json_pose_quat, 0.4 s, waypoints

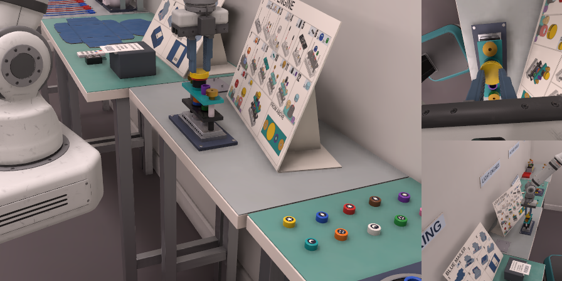R 472 36 148, 1 0 -100, 97 -25 1, 22. Base. Camera -191 -827 481, 57 70 -42, 78 -62 2
{"arm": {"position": [0.472, 0.036, 0.148], "rotation": [0.002, 0.791, 0.611, 0.006], "gripper": 0.022}, "base": [0.000, 0.000, 0.000]}

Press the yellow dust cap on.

{"arm": {"position": [0.471, 0.036, 0.175], "rotation": [0.000, 0.792, 0.611, 0.004]}}
